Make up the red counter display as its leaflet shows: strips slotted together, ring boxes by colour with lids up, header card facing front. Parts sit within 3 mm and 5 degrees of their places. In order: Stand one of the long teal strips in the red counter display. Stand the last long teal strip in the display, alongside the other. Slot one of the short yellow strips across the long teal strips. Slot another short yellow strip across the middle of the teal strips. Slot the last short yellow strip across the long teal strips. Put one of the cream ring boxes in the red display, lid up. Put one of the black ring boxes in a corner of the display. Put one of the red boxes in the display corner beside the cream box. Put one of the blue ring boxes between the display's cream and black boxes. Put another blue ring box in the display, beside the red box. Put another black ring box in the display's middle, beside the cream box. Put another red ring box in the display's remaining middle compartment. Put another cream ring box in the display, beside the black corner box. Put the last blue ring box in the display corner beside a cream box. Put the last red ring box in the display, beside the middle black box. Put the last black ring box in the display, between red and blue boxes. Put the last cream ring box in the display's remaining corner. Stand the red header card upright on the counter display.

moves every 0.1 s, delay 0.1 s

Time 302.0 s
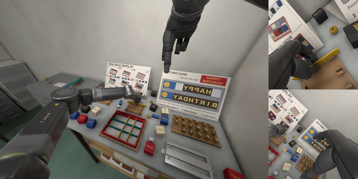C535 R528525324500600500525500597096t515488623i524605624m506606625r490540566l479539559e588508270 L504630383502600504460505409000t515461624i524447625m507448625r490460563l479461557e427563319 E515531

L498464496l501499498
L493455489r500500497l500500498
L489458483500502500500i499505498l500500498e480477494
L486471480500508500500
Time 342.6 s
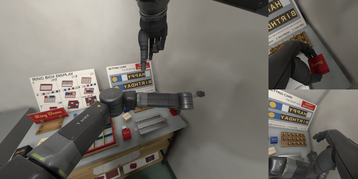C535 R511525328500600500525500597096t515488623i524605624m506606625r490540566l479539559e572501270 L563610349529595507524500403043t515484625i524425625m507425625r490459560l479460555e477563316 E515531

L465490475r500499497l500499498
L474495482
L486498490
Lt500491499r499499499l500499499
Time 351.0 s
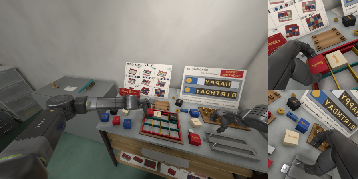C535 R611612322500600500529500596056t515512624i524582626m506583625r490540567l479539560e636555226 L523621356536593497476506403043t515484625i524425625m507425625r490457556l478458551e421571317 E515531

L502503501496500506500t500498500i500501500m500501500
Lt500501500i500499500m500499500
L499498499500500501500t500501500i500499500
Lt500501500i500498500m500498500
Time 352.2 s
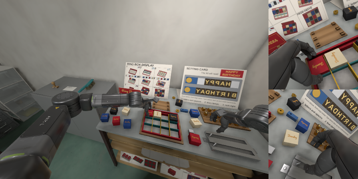C535 R611612322500600500529500596056t515512624i524582626m506583625r490540567l479539560e636555226 L523621356528596493476500403053t515488625i524420625m507419625r490460562l479461556e426567319 E515531

L475472497500499500500r500500502l500500502
L459474496500498502500t500501500r500500502
L448481494500496505500r500500502l500500502e462484487
L445487493501494508500r500500502e463484485
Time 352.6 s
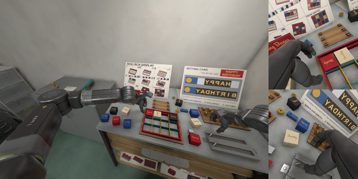C535 R611612322500600500529500596056t515512624i524582626m506583625r490540567l479539560e636555226 L512612355527596494478500402056t515489624i524418625m507418625r490460564l478461558e418564317 E515531

L445493493501493508500e466488483
L445496494501493508500e467492481
L444498494500493508500e465494478
L444500493500494507500e465496475
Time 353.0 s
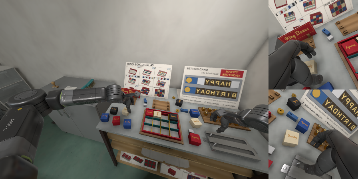C535 R611612322500600500529500596056t515512624i524582626m506583625r490540567l479539560e636555226 L490609353517599498488500401056t515489625i524418625m507418625r490460566l478461560e403558310 E515531

L444500493500494507500e466496473
L444502493501493508500e470498473
L447504494501493509500e473499474
L450507494501493509500e476499475
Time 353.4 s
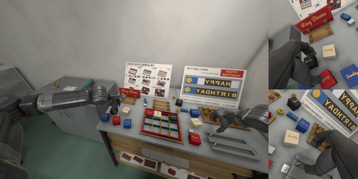C535 R611612322500600500529500596056t515512624i524582626m506583625r490540567l479539560e636555226 L467610350507600500497500400056t515489625i524418625m507418625r490460566l478461560e390557299 E515531

L455510495500495506500
L462512496
L473517496
L484518497
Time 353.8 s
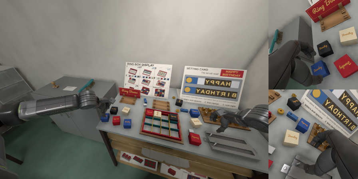C535 R611612322500600500529500596056t515512624i524582626m506583625r490540567l479539560e636555226 L450615348500600500503500400056t515489625i524418625m507418625r490460566l478461560e381557288 E515531

L493512499
hold
L500500500
hold
hold
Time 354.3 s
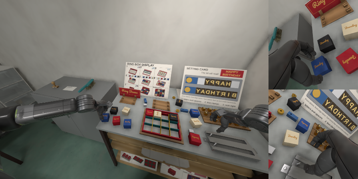C535 R611612322500600500529500596056t515512624i524582626m506583625r490540567l479539560e636555226 L447619348500600500503500400056t515489625i524418625m507418625r490460566l478461560e379559285 E515531

hold
hold
L501499500
hold
hold
L500499499
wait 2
L499506501
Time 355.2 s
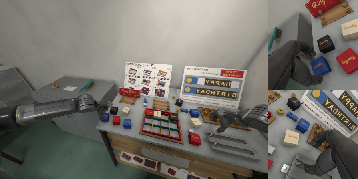C535 R611612322500600500529500596056t515512624i524582626m506583625r490540567l479539560e636555226 L448619348500600500503500400056t515489625i524418625m507418625r490460566l478461560e379559285 E515531

L498512503500501500500
L498515503
L499513502
L500508499
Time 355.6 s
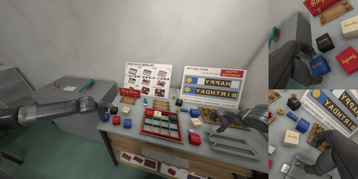C535 R611612322500600500529500596056t515512624i524582626m506583625r490540567l479539560e637555226 L447623349500600500502500400056t515489625i524418625m507418625r490460566l478461560e379560286 E515531

hold
hold
Lt500497500i500503500m500503500
Lt500495500i500505500m500505500
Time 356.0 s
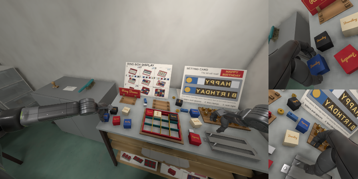C535 R611612322500600500529500596056t515512624i524582626m506583625r490540567l479539560e636555226 L447625349500600500502500400056t515489625i524418625m507418625r490460566l478461560e379560286 E515531

Li500505500
Lt500496500i500505500m500505500
Lt500496500i500505500m500505500
Lt500501500i500501500
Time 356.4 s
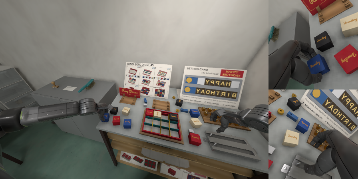C535 R611612322500600500529500596056t515512624i524582626m506583625r490540567l479539560e636555226 L447625349500600500502500400046t515485625i524424625m507423625r490460566l478461560e379560286 E515531

Lt500497500m499500500
Lt500492499i499502500m500501500r500500498l501500498
L500497500t500489498i499504499m500502499r500500497
L500486500i499506500m500505499l501500497
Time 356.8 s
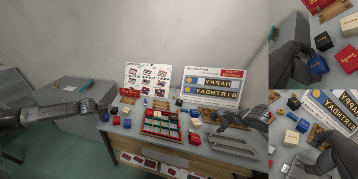C535 R611612322500600500529500596056t515512624i524582626m506583625r490540567l479539560e636555226 L447625349500600500502500400044t515484625i524424625m506424625r490460565l479461559e379560286 E515531

L501472500i500506499r500500497
L508460499t501492499r500500497l501500498
L519456499l501500498
L535464499500501500500t501491499r500500497l500500498e521488527
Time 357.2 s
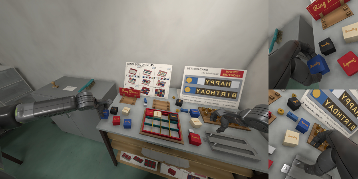C535 R611612322500600500529500596056t515512624i524582626m506583625r490540567l479539560e637555226 L449614349500600500502500400043t515483624i524425625m506425625r490460561l479461556e379558286 E515531

L548476500500502500500
L555487500500503500500r500499497l500500498
L558491500500505500500
L558494499500506500500
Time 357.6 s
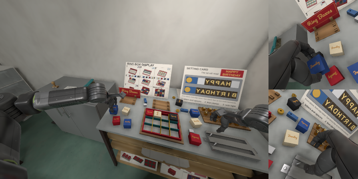C535 R611612322500600500529500596056t515512624i524582626m506583625r490540567l479539560e636555226 L468605349500600500499500400043t515483624i524425625m506425625r490460558l479461553e389555298 E515531

L557495499500506500500r499499499l500499499e547496533
L556497499500505500500e548494529
L557497499500505500500e550495526
L557498498500504500500r500499499l500499499e550497522
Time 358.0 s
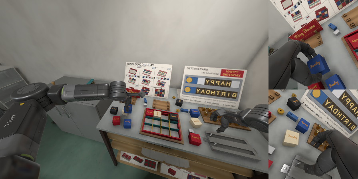C535 R611612322500600500529500596056t515512624i524582626m506583625r490540567l479539560e636555226 L492603349500600500491500400043t515483624i524425625m506425625r490459557l478460552e408553312 E515531

L557499498501504499500
L557500499501505499500
L557502499500505499500
L557502499500506500500e553501508
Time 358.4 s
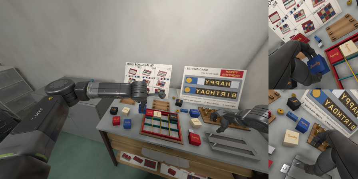C535 R611612322500600500529500596056t515512624i524582626m506583625r490540567l479539560e636555226 L515604349500600500485500401043t515483624i524425625m506425625r490458556l478459551e429553320 E515531

L556503499501506500500e552500504
L552504499501505499500e548502501
L546506499501504499500e544505498
L540510499e540507496
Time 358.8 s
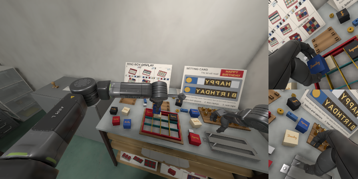C535 R611612322500600500529500596056t515512624i524582626m506583625r490540567l479539560e636555226 L539606349499600500477500403043t515483624i524425625m506425625r490458556l478459551e453554322 E515531

L536512500
L526515499
L516517499
L506512500
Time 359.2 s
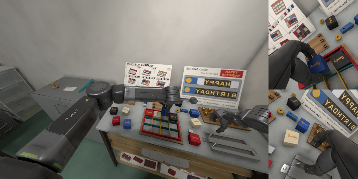C535 R611613322500600500529500596056t515512624i524582626m506583625r490540567l479539560e636555226 L550612349499600500476500403043t515483624i524425625m506425625r490458556l478459551e464557321 E515531

hold
hold
hold
hold
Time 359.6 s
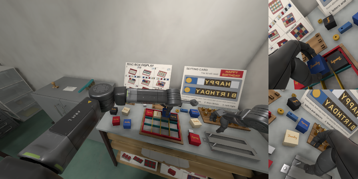C535 R611612322500600500529500596056t515512624i524582626m506583625r490540567l479539560e636555226 L552614350500600500476500403043t515483624i524425625m506425625r490458556l478459551e466559320 E515531

hold
hold
L498498499
L497498499
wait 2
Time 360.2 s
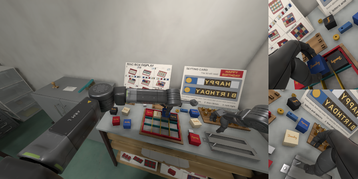C535 R611612322500600500529500596056t515512624i524582626m506583625r490540567l479539560e636555226 L551614350500600500476500403043t515483624i524425625m506425625r490458556l478459551e466559320 E515531

hold
L498503498503500494500
L496508497506500489500
L493511496507500487500
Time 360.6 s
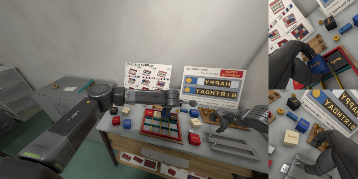C535 R611613322500600500529500596056t515512624i524582626m506583625r490540567l479539560e636555226 L551615349505600503476504403043t515483624i524425625m506425625r490458556l478459551e464560321 E515531

L493509496507500488500
L494507496
L495506496500501499500
L500505500496500506500
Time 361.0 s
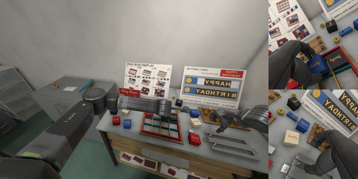C535 R611612322500600500529500596056t515512624i524582626m506583625r490540567l479539560e636555226 L550619348517598510477514404043t515483624i524425625m506425625r490458556l478459551e457566321 E515531

L504505503493500511500e522491498
L507507503493500512500
L505509502494500510500t501493500i499504500r500499500
L502507501497500506500t500498500i500501500m500501500
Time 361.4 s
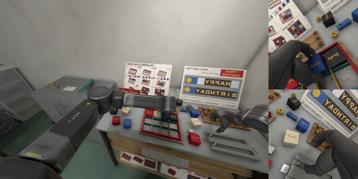C535 R611612322500600500529500596056t515512624i524582626m506583625r490540567l479539560e636555226 L551622349504600502476503403043t515483624i524425625m506425625r490458556l478459551e462563321 E515531

Lt500501500i500499500m500499500r500501500
Lm500498500r500501500
L499498500500500500500t500501500i500498500m500498500
Lt500502500i500497500m500497500
